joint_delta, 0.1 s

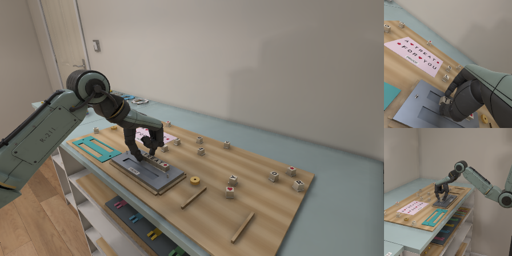R joints -54 3 122 -3 -87 4, 362 404 905, 2 2 -100, 65 76 3, 11, tips 20 34 149, 21 77 150, 8 52 88, -13 48 78. Torso joints 656. Base. Camera 558 -117 1220, -9 91 -40, 100 10 -1

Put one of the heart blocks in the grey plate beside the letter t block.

R500504506500490499502t500499500i500502500m500501501r500500500 B500500500
